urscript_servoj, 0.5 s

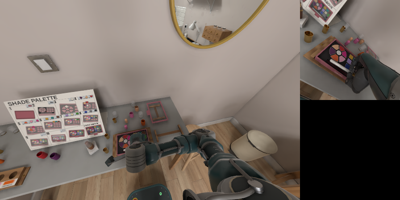R joints 38 27 -83 133 4 -111 80, 342 6 44, 0 -10 -100, 100 2 0, 0, tips 18 36 106, 19 55 108, 6 45 64, -10 42 57, -22 41 52. Torso joints 707. Base. Camera 131 -20 629, 68 -15 -72, -22 -98 0
servoj([0.6678, 0.4697, -1.4419, 2.3253, 0.0721, -1.9290, 1.4033])
rq_move(255)
set_thumb([0.018, 0.036, 0.106])
set_index([0.019, 0.055, 0.108])
set_middle([0.006, 0.045, 0.064])
set_ring([-0.010, 0.042, 0.057])
set_little([-0.022, 0.041, 0.052])
set_torso([0.707])
set_base([0.000, 0.000, 0.0000])

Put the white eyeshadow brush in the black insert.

servoj([0.6703, 0.4587, -1.4493, 2.3072, 0.0695, -1.9346, 1.3960])
set_thumb([0.018, 0.040, 0.105])
set_index([0.020, 0.051, 0.106])
set_ring([-0.011, 0.042, 0.057])
set_little([-0.021, 0.040, 0.053])
set_base([0.000, 0.000, 0.0001])
